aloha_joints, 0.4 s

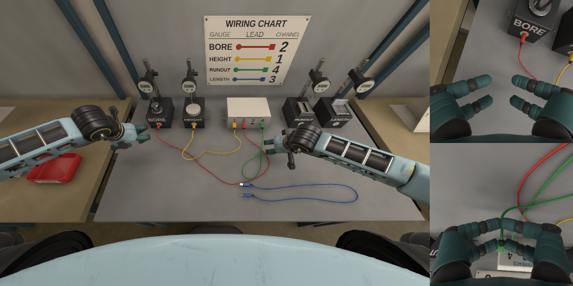R joints 41 66 -68 119 -140 65 143, 464 -263 51, 42 -1 -91, -8 100 -5, 0, tips 19 -6 109, 19 6 109, -19 11 108, -19 -11 108. L joints 46 77 -62 126 -126 70 -19, 453 303 126, 40 4 -92, 30 -95 9, 26, tips 19 21 109, 19 -21 109, -19 -21 109, -19 21 109. Torso joints 792. Base. Head 0 57. Camera 122 0 618, 54 0 -84, 0 -100 0
[0.809, 1.351, -1.082, 2.207, -2.202, 1.219, -0.331, 0.23, 0.019, 0.021, 0.109, 0.019, -0.021, 0.109, -0.019, -0.021, 0.109, -0.019, 0.021, 0.109, 0.711, 1.154, -1.179, 2.073, -2.437, 1.133, 2.502, 0.00, 0.019, -0.006, 0.109, 0.019, 0.006, 0.109, -0.019, 0.011, 0.108, -0.019, -0.011, 0.108, 0.792, 0.000, 0.000, 0.000, -0.002, 0.999]

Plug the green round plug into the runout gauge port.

[0.812, 1.353, -1.085, 2.210, -2.227, 1.244, -0.327, 0.23, 0.019, 0.021, 0.110, 0.019, -0.021, 0.109, -0.019, -0.021, 0.110, -0.019, 0.022, 0.109, 0.716, 1.300, -1.194, 1.839, -2.329, 0.917, 2.297, 0.00, 0.019, 0.007, 0.096, 0.019, -0.014, 0.089, -0.019, -0.008, 0.090, -0.019, 0.008, 0.090, 0.791, 0.000, 0.000, 0.000, -0.004, 0.998]
